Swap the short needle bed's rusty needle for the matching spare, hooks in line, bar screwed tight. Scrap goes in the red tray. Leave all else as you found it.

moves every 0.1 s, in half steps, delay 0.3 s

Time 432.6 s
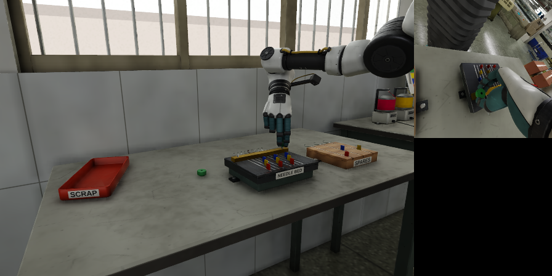C513 R553546433500600500471500404018t514530625i524563625m506563625r490543556l478542551e597487391

R507494558501594502500
R508496560501600502500
R508496560501600502500
R506498561501600502500
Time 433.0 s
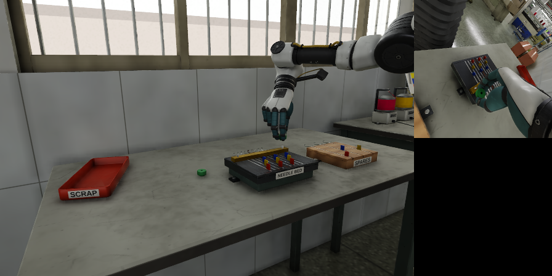C513 R554542440501600500439501421018t515530625i524563625m506563625r490543556l478542551e606484394

R506500561503600501500
R505522554503590501500
R503554542503572501500
R501576527501548502500
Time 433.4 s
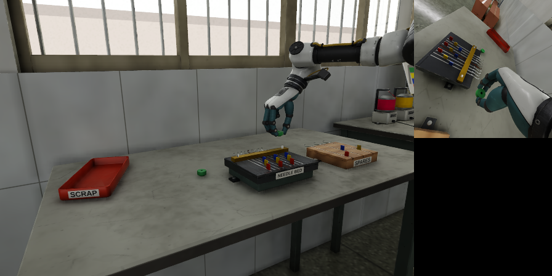C513 R555542452501600499402501479018t515530625i524563625m506563625r490543556l478542551e620482395

R500574512
R499558503502506499500
R500538496
R500520496
